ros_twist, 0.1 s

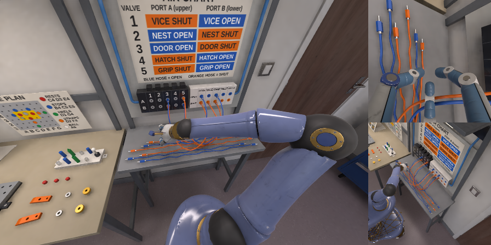R 483 168 134, 60 38 -70, 77 -53 37, 23, tips 0 -19 147, 17 10 147, -16 10 147. Base. Head -10 41. Camera 23 136 617, 74 -13 -66, -18 -98 0

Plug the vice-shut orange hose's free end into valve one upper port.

twist: {linear: {x: 0.125, y: 0.084, z: -0.166}, angular: {x: 0.00, y: 0.04, z: 0.50}}
gripper: {position: 0.022}
thumb: {thumb_x: 0.000, thumb_y: 0.000, thumb_z: 0.000}
index: {index_x: 0.000, index_y: 0.000, index_z: 0.000}
middle: {middle_x: 0.000, middle_y: 0.000, middle_z: 0.000}
cmd_vel: {linear: {x: 0.000, y: 0.000}, angular: {z: 0.00}}
head: {pan: 0.00, tilt: 0.00}
